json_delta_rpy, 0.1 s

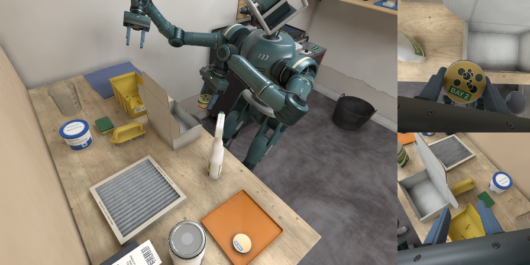R 587 -262 356, 45 55 -70, 89 -37 28, 46. L 447 91 217, 37 -4 -93, -11 -99 0, 58. Base. Camera 895 694 772, -41 -59 -70, -84 55 3

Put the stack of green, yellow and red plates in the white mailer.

{"left": {"position": {"x": 12.7, "y": -18.3, "z": 6.1}, "rotation": {"roll": 0.0, "pitch": 0.0, "yaw": -2.0}, "grip": 0.50}}
